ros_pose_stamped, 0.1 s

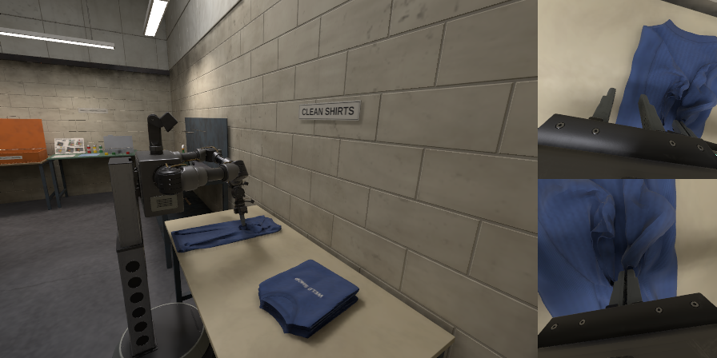R 525 -15 54, 7 -22 -97, -2 -98 22, 3. L 588 139 123, 28 -1 -96, -2 -100 0, 41. Base. Camera -88 -1366 722, 50 83 -24, 86 -51 2
right_pose: {position: {x: 0.5248, y: -0.0152, z: 0.0537}, orientation: {x: 0.993, y: -0.008, z: 0.036, w: 0.111}}
right_gripper: {position: 0.0026}
left_pose: {position: {x: 0.5882, y: 0.1391, z: 0.1227}, orientation: {x: 0.990, y: -0.011, z: 0.143, w: 0.004}}
left_gripper: {position: 0.0409}
base: {forward: 0.0000, left: 0.0000, turn_left: 0.000}

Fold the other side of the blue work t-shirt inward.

right_pose: {position: {x: 0.5255, y: -0.0097, z: 0.0485}, orientation: {x: 0.991, y: -0.008, z: 0.039, w: 0.125}}
right_gripper: {position: 0.0000}
left_pose: {position: {x: 0.5883, y: 0.1392, z: 0.1225}, orientation: {x: 0.990, y: -0.011, z: 0.143, w: 0.004}}
